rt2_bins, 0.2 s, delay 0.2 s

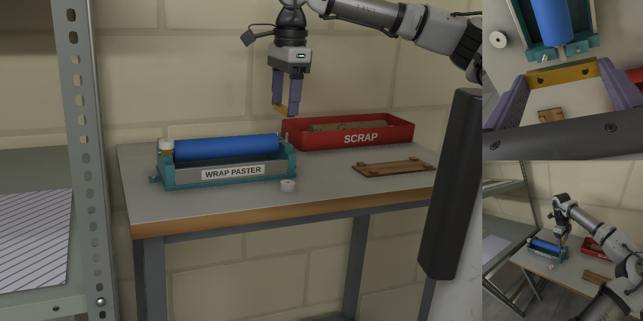R 659 263 142, 0 1 -100, 96 28 0, 76. Camera -228 385 350, 94 -4 -35, -3 -100 3

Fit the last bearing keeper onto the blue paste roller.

0 128 128 119 128 128 128 103
